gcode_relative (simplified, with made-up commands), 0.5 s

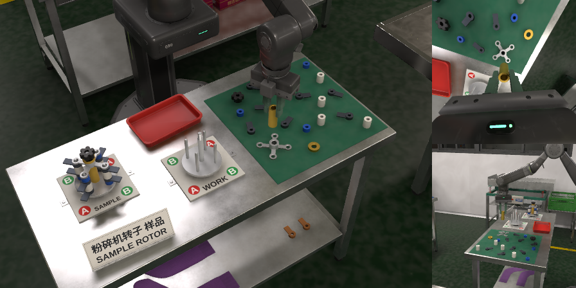R 684 -42 871, 0 1 -100, 92 40 0, 23. Base. Camera 1450 -664 1802, -59 35 -73, 54 84 -3

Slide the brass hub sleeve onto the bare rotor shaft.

G91 G1 X-35.6 Y-119.2 Z29.6 A-0.4 B0.0 C-16.1 S16.8
